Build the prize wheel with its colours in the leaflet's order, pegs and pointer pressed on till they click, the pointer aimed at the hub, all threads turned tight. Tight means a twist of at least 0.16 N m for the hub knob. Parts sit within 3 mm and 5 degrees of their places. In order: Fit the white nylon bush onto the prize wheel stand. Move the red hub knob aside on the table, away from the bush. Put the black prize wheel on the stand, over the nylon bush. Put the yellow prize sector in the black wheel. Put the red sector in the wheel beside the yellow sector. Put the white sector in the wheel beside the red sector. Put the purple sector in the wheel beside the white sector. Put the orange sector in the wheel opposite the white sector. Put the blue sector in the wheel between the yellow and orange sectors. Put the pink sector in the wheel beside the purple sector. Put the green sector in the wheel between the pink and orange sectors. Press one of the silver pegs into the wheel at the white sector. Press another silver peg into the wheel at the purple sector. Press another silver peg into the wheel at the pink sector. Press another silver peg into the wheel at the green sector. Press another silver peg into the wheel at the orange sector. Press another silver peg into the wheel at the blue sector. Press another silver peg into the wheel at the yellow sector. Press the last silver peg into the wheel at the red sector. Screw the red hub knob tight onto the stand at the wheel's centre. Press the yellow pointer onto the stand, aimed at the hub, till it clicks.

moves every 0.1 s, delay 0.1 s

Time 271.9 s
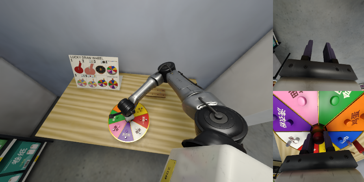C557 R484661304500600500457500590031e546600355 L411638196500600500600500494034e415574116 E444557

R500500500500541500500
R500500500500551500500
R500500500500555500500
R500500500500556500500
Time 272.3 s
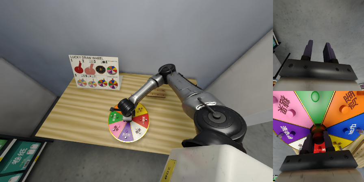C557 R484661304500600500520500598031e548604354 L411638196500600500600500494034e415574116 E444557

R500500500500556500500
R500500500499556500500
R500500500499556500500
R500500500500557500500
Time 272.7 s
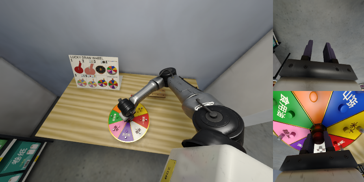C557 R484661304500600500585500552031e551610352 L411637196500600500600500494034e415574116 E444557

R500500500500557500500
R500500500500556501500
R500499500500556501500
R499499500499556500500
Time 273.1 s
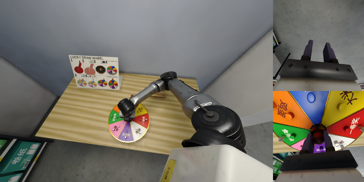C557 R484661304500600500596500472031e553615349 L411637196500600500600500494034e415574116 E444557

R499499500499556501500
R499499500500556501500
R499499500500556500500
R499499500500556500500
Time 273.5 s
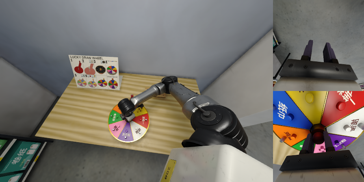C557 R484661304500600500544500410031e555621345 L411637196500600500600500494034e415574116 E444557

R499499500500557500500
R499499501500557500500
R499499501500556500500e502505495
R499499501500554500500e501501499
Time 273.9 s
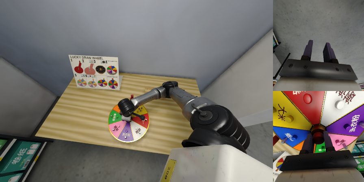C557 R484661304500600500463500407031e556627341 L411637195500600500600500494034e415574116 E444557

R499499501500546500500e500497502
R499499501500535501500
R499499501500519501500
R499500501500507500500
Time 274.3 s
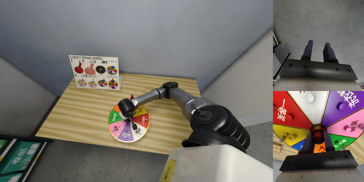C556 R486663301500600500417500445031e559629336 L412640192500600500600500493034e415576113 E444557

hold
hold
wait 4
R499500501500500500510
R499500501500500500508
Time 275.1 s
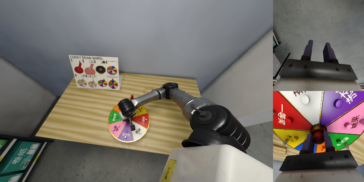C556 R486663301500600500415500447031e558629336 L412640192500600500600500493034e415576113 E444557

hold
R500500500
R501500499500494500500
R501500499500483500500
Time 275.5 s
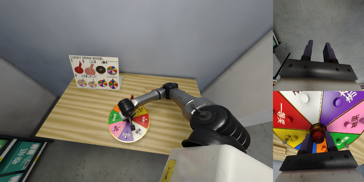C556 R486663301500600500417500445039e558629336 L412640192500600500600500493034e415576113 E444557

R500500500500470500500
R500500501500456500500
R500500501500447500500
R500500500500444500500
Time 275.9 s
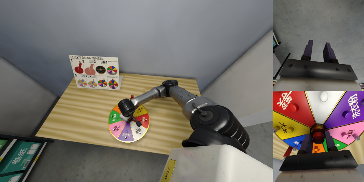C556 R486663301500600500462500407039e557624340 L412640192500600500600500493034e415576113 E444557

R500500500500444500500
R500500499500444500500
R500500500500444500500
R500499500500444500500
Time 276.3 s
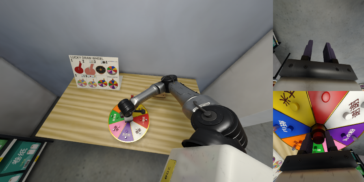C556 R486663301500600500542500409039e555618344 L412640192500600500600500493034e415576113 E444557

R500499500500444500500
R500500500500444500500
R500500500500444500500
R500500500500444500500
